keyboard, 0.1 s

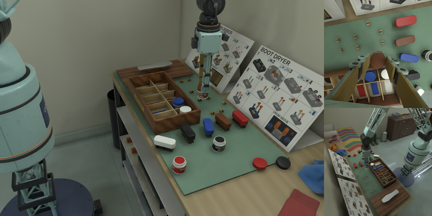R 181 566 1015, 2 100 0, 7 -1 -100, 49. Base. Camera 1525, 0 56 83, 100 0 0

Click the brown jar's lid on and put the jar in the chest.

> a17 w16 x10
